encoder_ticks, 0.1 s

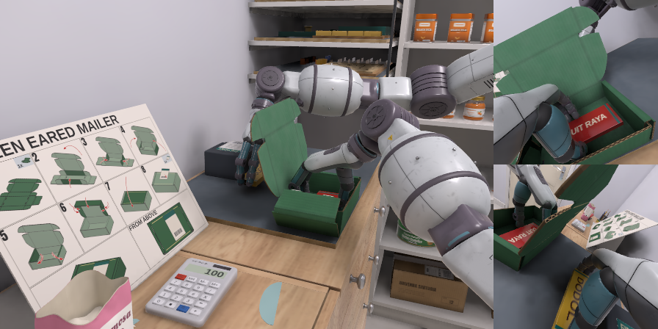R joints 73 20 -45 57 81 -80 -70, 835 -88 49, 1 1 -100, -1 100 1, 119, tips 22 -24 146, 30 132 152, 5 132 153. L joints 41 26 -44 118 6 -83 56, 626 19 39, 9 -13 -99, -100 -4 -8, 52, tips 22 -21 153, 30 -92 154, 6 -95 155. Torso joints 512. Base. Camera 404 890 422, 41 -86 -31, -90 -43 1
2884,2273,1536,2701,2967,1133,1252,119,22,-24,146,30,132,152,5,132,153,2509,2339,1545,3395,2115,1104,2680,52,22,-21,153,30,-92,154,6,-95,155,512,0,0,2048

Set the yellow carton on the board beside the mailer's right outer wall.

2885,2300,1549,2719,2979,1110,1250,119,21,-18,147,29,121,156,6,126,154,2513,2329,1541,3389,2110,1100,2680,37,22,-23,153,30,-90,154,6,-93,155,512,0,0,2048
